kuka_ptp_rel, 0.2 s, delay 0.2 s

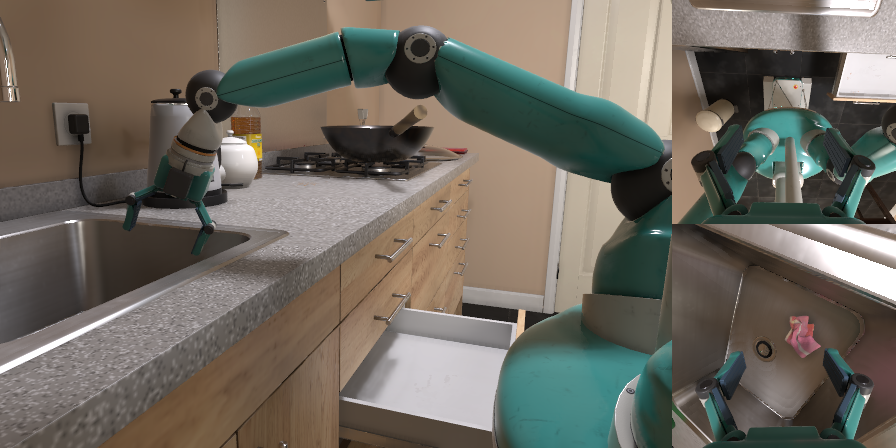R joints -13 60 51 -28 51 87, 729 -91 913, 41 4 -91, -82 -42 -38, 94. L joints -43 19 69 -15 106 41, 371 43 1216, 0 0 -100, 0 -100 0, 96. Torso joints 501. Camera 206 532 1103, 35 -91 -21, -93 -36 0

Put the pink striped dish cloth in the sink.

R: PTP_REL {A1 -0.14, A2 -7.87, A3 9.08, A4 -1.33, A5 -2.99, A6 1.47}
R: GRIP(96.0)
L: PTP_REL {A1 0.07, A2 0.02, A3 -0.04, A4 0.01, A5 0.00, A6 -0.07}
